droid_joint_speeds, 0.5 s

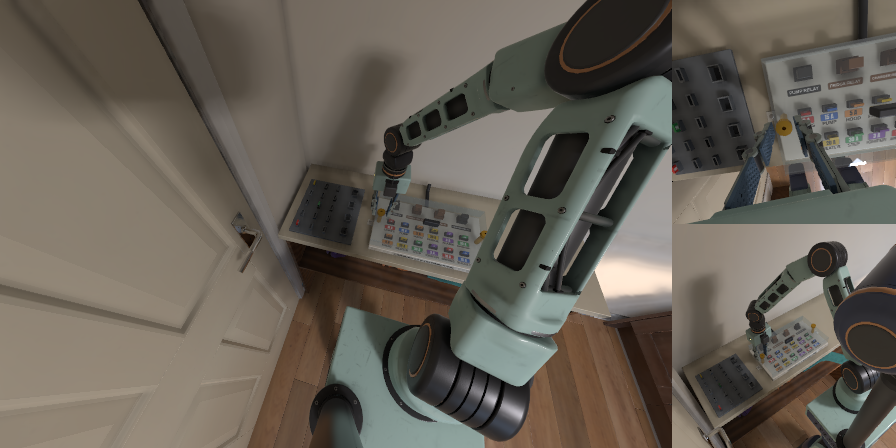R joints 10 37 34 113 -32 39 -143, 459 133 91, 0 0 -100, 11 -99 0, 35. Torso joints 439. Base. Camera -13 155 702, 52 15 -84, 28 -96 0

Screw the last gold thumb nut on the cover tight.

[0.06, 0.03, 0.08, 0.00, -0.07, 0.03, -0.30, 1.00, 0.000, 0.000, 0.000, 0.000]
